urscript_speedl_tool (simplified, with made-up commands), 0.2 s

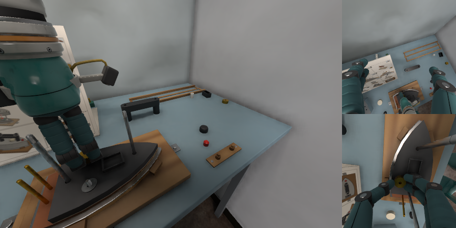R -151 158 136, 0 100 0, 66 0 -76, 18, tips 0 -18 145, 12 18 147, -12 17 147. L -241 -176 312, -1 86 51, 99 -6 13, 126, tips 0 75 145, 12 -74 147, -12 -74 147. Base. Head -8 32. Camera 227, 0 53 85, 100 0 0

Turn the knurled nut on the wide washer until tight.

right: speedl(in_tool([-0.005, 0.001, 0.003, 0.00, -0.01, -1.96]), a=5)
right: rq_move(207)
right: set_thumb([0.000, -0.012, 0.000])
right: set_index([0.000, 0.014, 0.001])
right: set_middle([0.000, 0.009, 0.000])
left: speedl(in_tool([0.000, 0.000, 0.000, 0.00, 0.00, 0.00]), a=5)
left: rq_move(0)
left: set_thumb([0.000, 0.000, 0.000])
left: set_index([0.000, 0.000, 0.000])
left: set_middle([0.000, 0.000, 0.000])
set_base([0.000, 0.000, 0.00])
set_head([0.00, 0.00])
